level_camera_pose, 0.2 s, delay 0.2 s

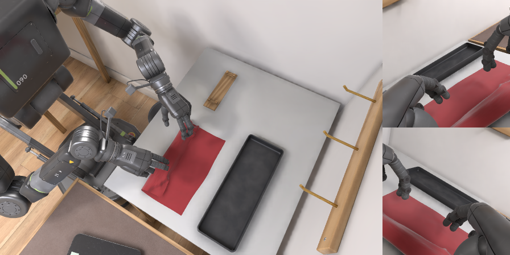R -147 826 304, 30 94 15, 90 -23 -37, 73, tips 15 3 125, 23 91 126, 6 91 125, -10 40 66, -21 39 60. L -78 827 416, 1 94 -34, -74 23 63, 73, tips 15 -3 124, 24 -90 125, 6 -91 125, -10 -40 66, -21 -39 60. Base. Camera 908, -3 89 45, 100 3 0
R463707326530594515590477463073t500500500i500500500m500500500r500500500l500500500 L481707354501594466426523563073t500500500i500500500m500500500r500500500l500500500 B500500500

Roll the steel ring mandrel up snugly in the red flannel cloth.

R463708322512599504594490467060t500507500i500497500m500496500r500501499l500500499 L484708356501599488428509569069t500498500m500501500l500499500
